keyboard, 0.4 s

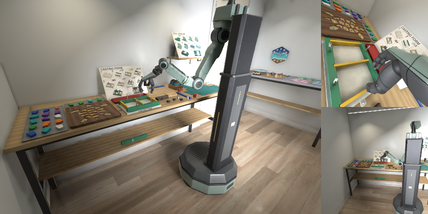R -110 376 1219, -4 100 2, -96 -4 26, 65, tips 19 14 148, 30 97 150, 8 98 149, -13 48 79. Base. Camera 488, 1 39 92, 100 -1 0

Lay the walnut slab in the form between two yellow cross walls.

> d50 r5 w42 e16
